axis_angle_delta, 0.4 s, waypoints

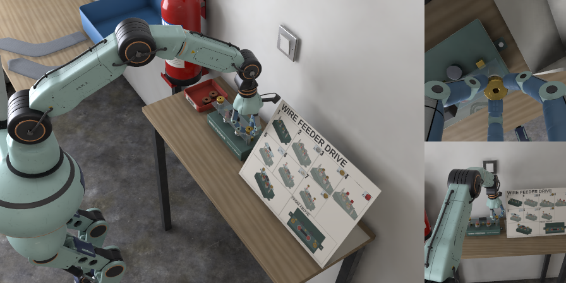R 607 -171 120, 4 -11 -99, -83 -56 3, 20, tips 0 -18 146, 16 9 146, -15 9 145. Base. Camera -75 -1178 1361, 32 60 -73, 88 -47 1

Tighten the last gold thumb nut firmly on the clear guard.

position: 0.0 0.0 0.0; rotation: -0.07 0.12 0.99 11.4; gripper: 2.5; thumb: 0.0 -0.4 0.0; index: 0.3 0.2 0.0; middle: -0.3 0.2 0.0
base: -0.1 0.0 0.0
